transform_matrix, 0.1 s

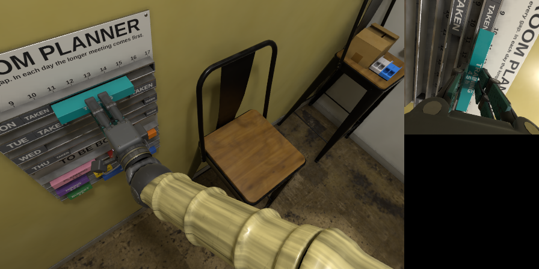R 973 143 1169, 95 32 1, -1 0 100, 25. Base. Camera 574 82 1633, 48 -26 -84, -32 -94 11
matrix: -0.321 -0.014 0.947 0.973 0.947 -0.002 0.321 0.143 -0.002 1.000 0.014 1.169; gripper: 0.025
base: 0.000 0.000 0.000

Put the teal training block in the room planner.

matrix: -0.321 -0.014 0.947 0.978 0.947 -0.002 0.321 0.145 -0.002 1.000 0.014 1.168; gripper: 0.000
